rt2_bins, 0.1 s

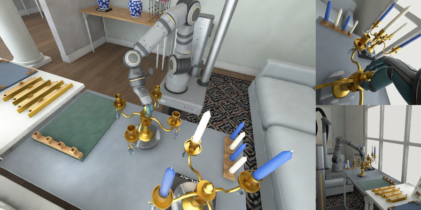R 412 -52 194, -2 -1 -100, 67 74 -2, 21, tips 12 22 104, 20 55 105, 5 57 106. Base. Camera 812 114 656, -69 -20 -70, -34 94 7

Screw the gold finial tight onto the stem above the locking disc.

0 128 128 129 128 127 93 239 128 128 128 128 128 128 128 127 128 128 128 128
